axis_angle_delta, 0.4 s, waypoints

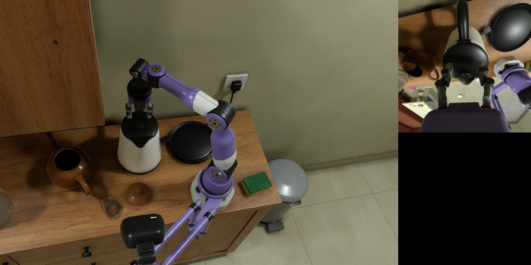R 306 13 237, 0 0 -100, -79 -62 0, 48. Camera -89 544 1165, 18 -53 -83, -84 -52 14

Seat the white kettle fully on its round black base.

position: 3.4 -4.3 -1.9; rotation: -0.18 -0.93 0.32 1.0
